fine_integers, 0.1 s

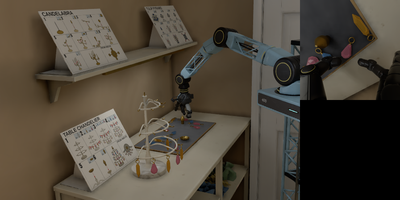R 258 -831 41, -7 -5 -100, -4 -100 6, 43, tips 0 -34 158, 30 125 157, 0 32 160, -30 125 157. Base. Camera 1190 1319 788, -29 -92 -26, -95 31 -5
25816,-83078,4096,30848,-588,-1077,4257,0,-3432,15792,3034,12502,15666,0,3155,15991,-3034,12460,15710,0,0,0

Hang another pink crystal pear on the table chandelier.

26020,-82987,3933,30817,-574,-1069,4253,0,-3422,15798,3034,12555,15627,0,3151,15971,-3034,12434,15731,-3,-4,3
